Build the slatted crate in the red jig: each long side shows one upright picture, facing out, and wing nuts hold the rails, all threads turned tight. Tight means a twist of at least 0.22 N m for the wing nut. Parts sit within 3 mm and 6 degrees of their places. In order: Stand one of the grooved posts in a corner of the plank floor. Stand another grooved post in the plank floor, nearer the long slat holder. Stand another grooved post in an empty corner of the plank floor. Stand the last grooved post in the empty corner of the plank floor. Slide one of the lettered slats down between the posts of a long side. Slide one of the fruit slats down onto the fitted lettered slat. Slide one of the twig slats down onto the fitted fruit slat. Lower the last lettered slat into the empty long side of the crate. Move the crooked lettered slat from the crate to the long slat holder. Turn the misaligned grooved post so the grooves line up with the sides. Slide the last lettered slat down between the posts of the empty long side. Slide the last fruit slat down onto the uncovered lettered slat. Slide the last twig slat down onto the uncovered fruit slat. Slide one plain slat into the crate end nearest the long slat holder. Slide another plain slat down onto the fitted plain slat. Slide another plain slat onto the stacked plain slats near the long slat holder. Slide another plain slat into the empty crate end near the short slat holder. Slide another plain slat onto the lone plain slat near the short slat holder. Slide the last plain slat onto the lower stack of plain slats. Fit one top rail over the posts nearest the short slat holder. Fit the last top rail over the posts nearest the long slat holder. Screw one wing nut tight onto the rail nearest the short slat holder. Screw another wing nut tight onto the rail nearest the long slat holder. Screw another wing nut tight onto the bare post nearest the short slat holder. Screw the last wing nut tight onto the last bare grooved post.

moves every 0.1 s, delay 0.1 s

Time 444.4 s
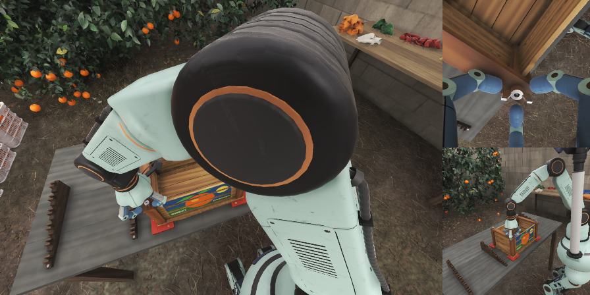C552 R446635298501600499543499410037t500473633i523513632m477513633e511520276 E482552

hold
R500500500500501500500t500504500i496498500m504498500
R500500500500505500500
R501500500500509500500t500504500i496498500m504498500
R501500500500511500500t500503500i496498500m504497500
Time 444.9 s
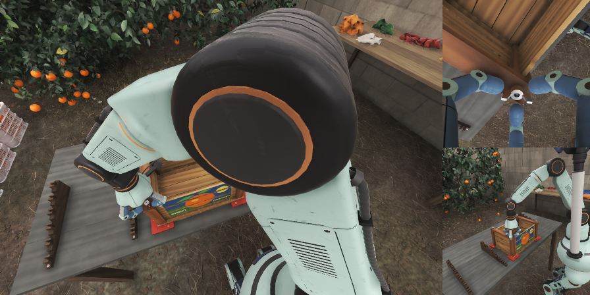C552 R446635298501600499539499408031t500477633i520511633m480512633e511520275 E482552

R500500500500511500500t500503500i496498500m504497500
R500500500500507500500t500503500i496498500m504497500
Rt500504500i496498500m504498500
Rt500504500i496497500m504498500
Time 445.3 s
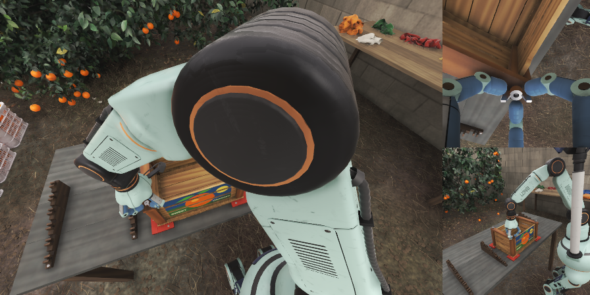C552 R446635298501600499527499404022t500480633i516509633m484509633e512520275 E482552

R500500500500504500500t500504500i496497500m504498500
R500500500500523500500t500504500i495497500m504498500
R499500500500545500500t500504500i495498500m501500500
R499500500500555500500t500504500i494498500
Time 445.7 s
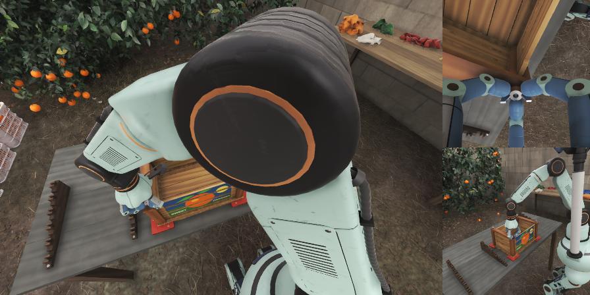C552 R446635298501600499504499400014t500485633i514506634m487508633e512520275 E482552

R499501500500557500500t500500499i493498499m500500499
R499501500500557500500t500499499i493498498
R499501500500557500500t500501499i496500497m501499499
R499500501500557500500t500509495i487495490m511493492
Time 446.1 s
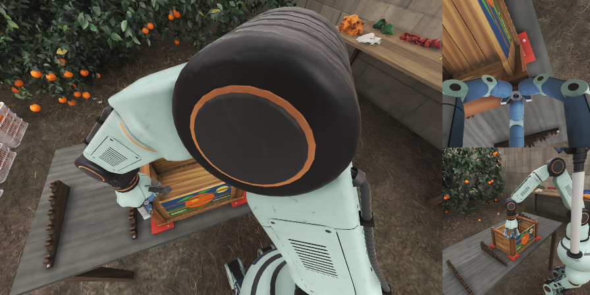C552 R446635298501600500435500424013t500485633i512504635m487508633e511520275 E482552

R499500501500558500500t500516490i478490480m520488483
R499500501500557500500t500520485i473487472m525485475
R499500501500557500500t500518486m524485477
R499500501500557500500
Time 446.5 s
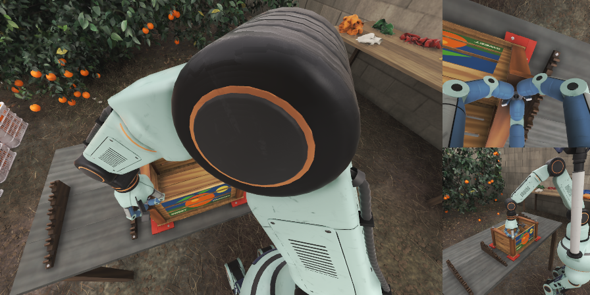C552 R446635298501600500400501509009t500488632i512503633m489508632e511520276 E482552

R499500501500558500500i472489473m523485477
R500500501500557500500
R500500501500557500500
R500500501500558500500
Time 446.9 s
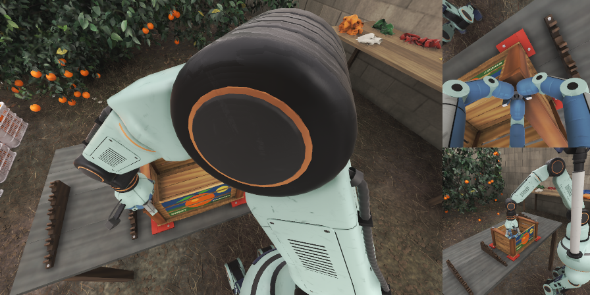C552 R446635298501600500433501575009t500488632i512502633m489508632e511520276 E482552

R500500501500557500500
R501500501500556500500
R501500501500557500500
R501500501500557500500
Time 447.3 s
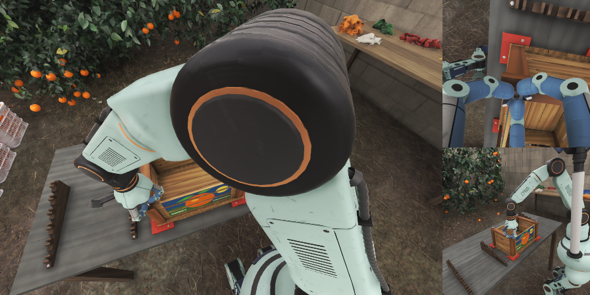C552 R446635298501600499523500597009t500488632i512502633m489508632e511520276 E482552

R501500500500558500500i471490473
R501500500500558500500
R501500500500558500500
R501500500500557500500
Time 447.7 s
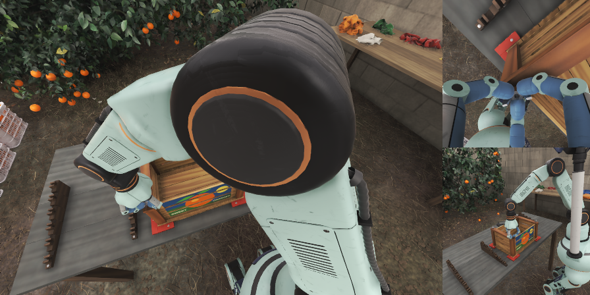C552 R446635298501600499589500546009t500488632i512503633m489508632e511520276 E482552

R501500500500553500500
R501500500500533500500
R501500499500512500500
Ri470491472m522484476
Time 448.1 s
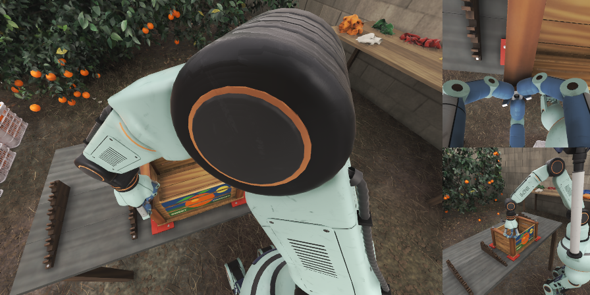C552 R446635298500600499599499488009t500488632i512503633m489508632e511520276 E482552

R501500499500500500500
hold
Rt500514489i477490480m518487483
Rt500505497i491497495m507495496
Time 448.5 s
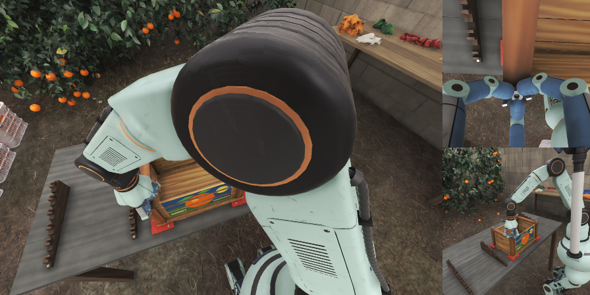C552 R446635298500600499599499485010t500488632i513502634m489508633e511520276 E482552

Rt500499500i501500500m499500500
Rt500497500i503502500m497502500
Rt500495500i504503500m496503500
Rt500485502i513511499m487507500
Rt500485501i513512498m490505500
Rt500491500i512512498m492503500
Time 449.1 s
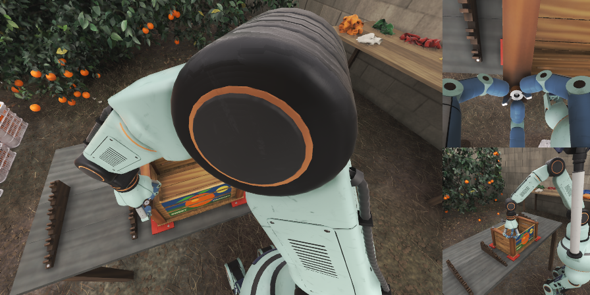C552 R446635298501600499599499485027t500478633i520506633m482512633e511520276 E482552

Rt500498499i504507499
Ri498501501
Rt500501500i496499501
hold
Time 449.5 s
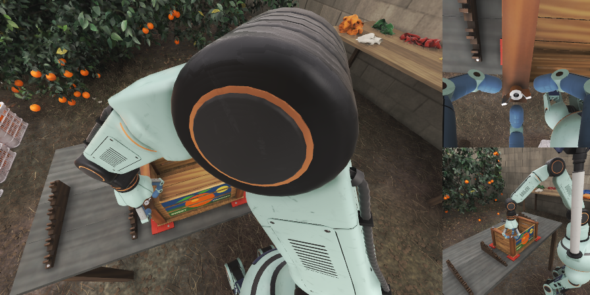C552 R446635298500600499599499486040t500473633i526515632m477514633e511520276 E482552

Rm500499500
hold
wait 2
R500500500500496500500
R500500500500477500500
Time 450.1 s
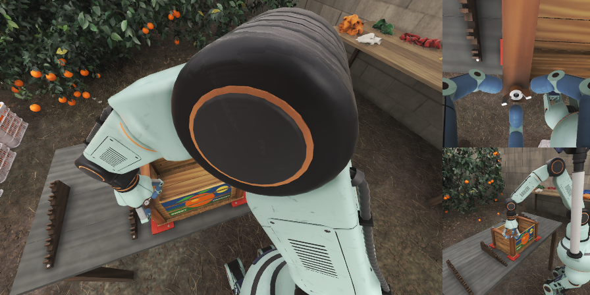C552 R446635298500600499599499486038t500473633i524514632m477513633e511520276 E482552

R500500500500457500500
R500500500500448500500
R500500500500446500500
R500500500500446500500
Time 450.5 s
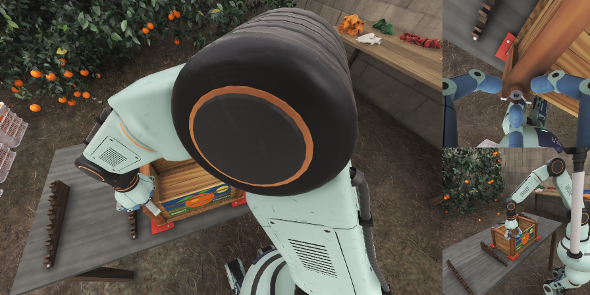C552 R446635298501600499583500555038t500473633i524514632m477513633e511520276 E482552

R500500500500445500500
R500500500500446500500
R500500500500446500500
R500500500500446500500
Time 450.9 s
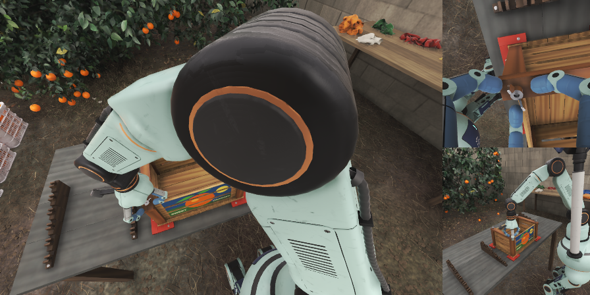C552 R446635298501600500517500599038t500473633i524514632m477513633e511520275 E482552

R500500500500445500500
R500500500500445500500
R500500500500445500500
R500500500500446500500
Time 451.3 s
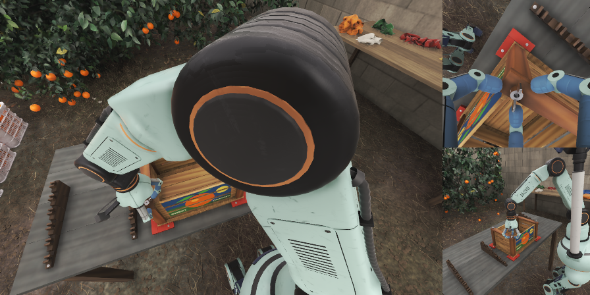C552 R446635298500600500439500579038t500473633i524514632m477513633e511520275 E482552

R500500501500446500500
R500500501500446500500
R500500500500445500500
R500500500500445500500
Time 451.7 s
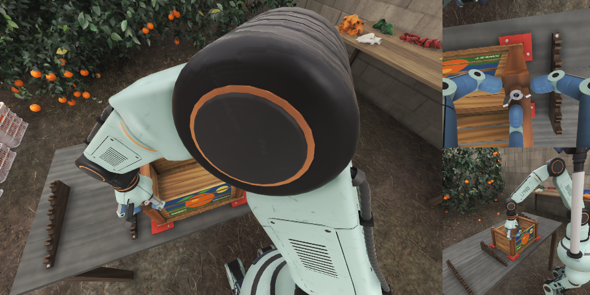C552 R446635298500600499401500511038t500473633i524514632m477513633e512520276 E482552

R500500500500445500500
R500500500500446500500
R500500500500446500500
R500500500501445500500
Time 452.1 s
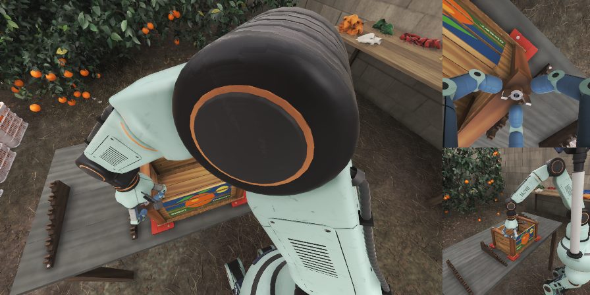C552 R446635298500600499418500443038t500473633i524514632m477513633e512520276 E482552

R500500500501445500500
R500500499500446500500
R500500500500446500500
R500500500500446500500
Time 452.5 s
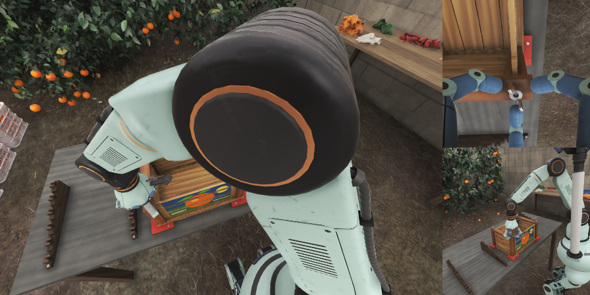C552 R446635298500600499496499400038t500473633i524514632m477513633e512520276 E482552

R500500500500449500500
R500500500500468500500
R500500500500489500500
hold
